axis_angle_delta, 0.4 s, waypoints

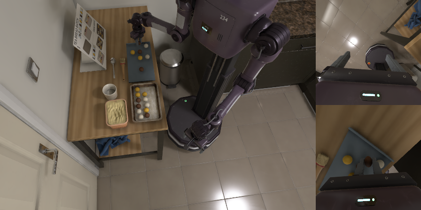R 119 -593 860, 0 0 -100, -99 -10 0, 23. L 423 240 911, 0 0 -100, 0 -100 0, 110. Base. Camera 824 379 2014, -33 -36 -87, -74 68 1

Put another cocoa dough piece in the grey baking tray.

right position: 0.0 0.0 0.0; rotation: -0.94 -0.15 0.32 0.2; gripper: 2.3
left position: 0.0 0.0 0.0
